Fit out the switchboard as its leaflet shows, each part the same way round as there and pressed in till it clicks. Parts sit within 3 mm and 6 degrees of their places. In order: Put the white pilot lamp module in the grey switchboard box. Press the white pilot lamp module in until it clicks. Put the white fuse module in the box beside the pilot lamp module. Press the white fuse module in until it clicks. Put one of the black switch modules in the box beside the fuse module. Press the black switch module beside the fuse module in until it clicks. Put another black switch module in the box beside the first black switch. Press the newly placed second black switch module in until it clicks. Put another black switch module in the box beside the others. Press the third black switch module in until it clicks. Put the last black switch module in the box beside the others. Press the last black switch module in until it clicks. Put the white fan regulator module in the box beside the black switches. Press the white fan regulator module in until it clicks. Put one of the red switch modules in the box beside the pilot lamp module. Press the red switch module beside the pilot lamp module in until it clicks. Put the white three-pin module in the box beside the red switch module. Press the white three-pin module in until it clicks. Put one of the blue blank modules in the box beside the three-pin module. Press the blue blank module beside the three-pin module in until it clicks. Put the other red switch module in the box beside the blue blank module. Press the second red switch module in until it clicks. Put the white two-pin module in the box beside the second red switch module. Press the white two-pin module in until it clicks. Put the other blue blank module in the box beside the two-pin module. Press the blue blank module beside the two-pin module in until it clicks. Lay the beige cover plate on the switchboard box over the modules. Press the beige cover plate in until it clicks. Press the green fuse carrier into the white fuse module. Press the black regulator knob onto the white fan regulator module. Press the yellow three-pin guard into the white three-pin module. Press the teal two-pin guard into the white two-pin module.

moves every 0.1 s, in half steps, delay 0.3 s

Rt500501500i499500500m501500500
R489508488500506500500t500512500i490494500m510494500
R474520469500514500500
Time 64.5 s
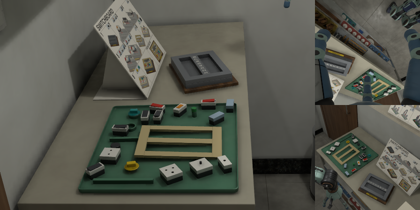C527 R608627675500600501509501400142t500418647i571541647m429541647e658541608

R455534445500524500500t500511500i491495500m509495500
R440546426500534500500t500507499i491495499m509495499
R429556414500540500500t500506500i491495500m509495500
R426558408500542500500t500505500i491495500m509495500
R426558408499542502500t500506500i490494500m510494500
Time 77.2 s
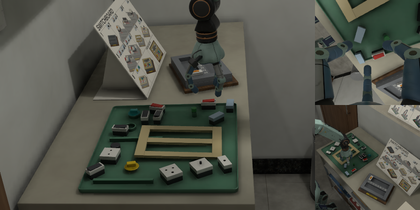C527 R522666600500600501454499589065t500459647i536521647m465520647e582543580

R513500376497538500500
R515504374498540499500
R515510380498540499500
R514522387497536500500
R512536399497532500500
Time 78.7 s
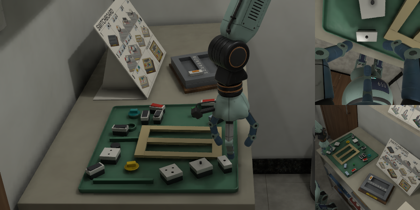C527 R530677537500600500522500598066t500459647i536521647m465520647e577546561

R493526496
R496530499
R497528500499500502500
R500522500t500506500i495497500m505497500
R500512500t500512500i489494500m510494500
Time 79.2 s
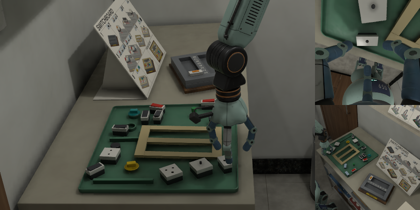C527 R529681536501600500523500597066t500459647i536521647m465520647e573548559

Rt500512500i489494500m511494500
Rt500502499i497498499m503498499
Rt500503498i495495497m504498498
Rt500506497i492492496m506496497
R500496500t500508497i491492496m508495497
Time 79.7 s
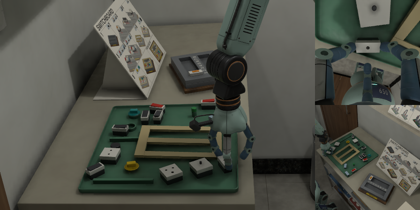C527 R529686536500600500523500597050t500467647i529518647m472516647e570550558

R500472500t500510498i491492497m507496498
R500446506500498500500i491491497
R495428536500490500500i492490497
R490426571500480500500i492489497
R488446601500470500500
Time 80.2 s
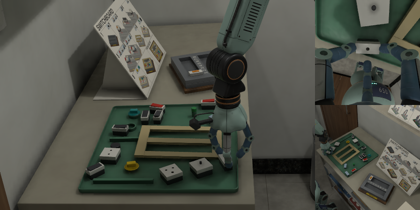C527 R529683536500600500523500597042t500468646i527518646m481511644e572549559

R486472621501462498500
R484488630501460498500i493488497
R483496629500462500500
R484500630502460501500
R486502631503460500500
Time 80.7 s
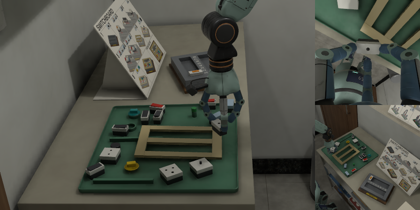C527 R526668557500600499501501600040t500468646i526519646m482510643e584542569

R484502630503460500500
R484502630503460500500
R484502630503462500500
R483502631503462500500i493488497
R484502633503460500500
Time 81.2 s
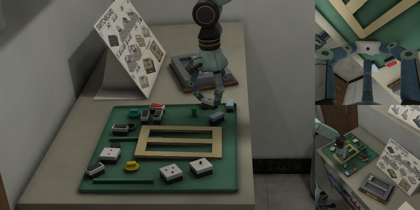C527 R522667593500600499464501593040t500468646i527518646m482510643e582543578

R484502633502460501500
R483502631502460501500
R483504631503460500500
R483504631503460500500
R484504633503460500500
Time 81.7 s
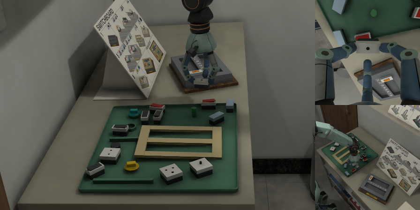C527 R518667628500600499433501574041t500468646i528518647m482510643e574549592

R485506626502462501500
R486508618502466501500
R490516587503474500500
R494520556503482500500
R497514527
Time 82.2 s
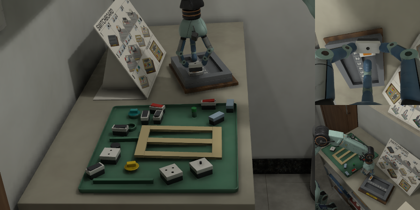C527 R514668664500600499410501544041t500468646i528518647m482510643e567561611

hold
hold
R498500499
hold
R500506500499500502500
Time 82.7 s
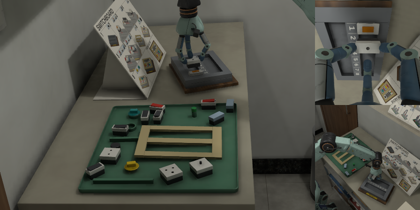C527 R513671678501600500405501531041t500468646i528518647m482510643e564569619

R501510498497500500500
R501516498494500500500i493488496
R498522499493500499500
R500524500493500499500
R500520500
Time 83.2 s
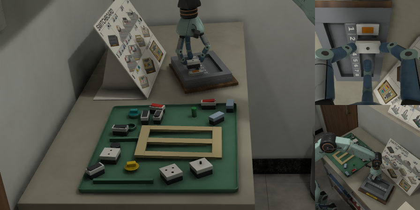C527 R513672678500600500405500531041t500468646i528518647m482510643e564570620

R501514498
R500512497503500500500
R500508497506500500500
R500504497507500501500t500507498i493492498
R498502499506500502500t500502499i498497499
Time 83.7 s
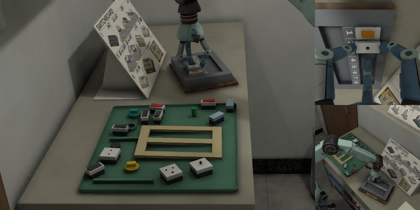C527 R513677677501600495405502531041t500468647i529517646m482510643e562573622

Rt500499500i501500500m499501500
R500500500t500497500i503501500m497502500
Rt500495500i505502500m495503500
Rt500490500i510505500m486508502
Rt500493500i507504500m485508503
